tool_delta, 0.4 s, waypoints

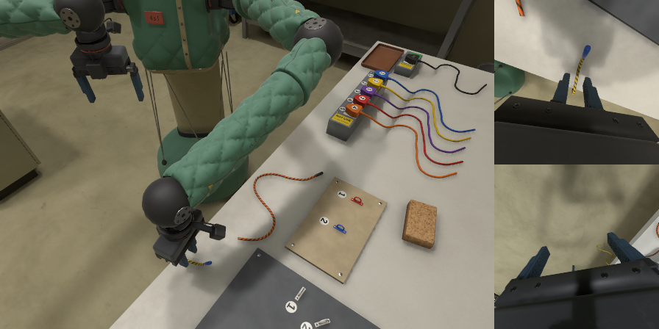R -334 467 643, 0 100 0, 100 0 2, 110. L -151 668 319, 0 100 0, -43 0 -90, 26. Camera 1502, -2 75 66, 100 3 0

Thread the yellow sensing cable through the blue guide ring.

R501500500500500500500 L498501526500500498500
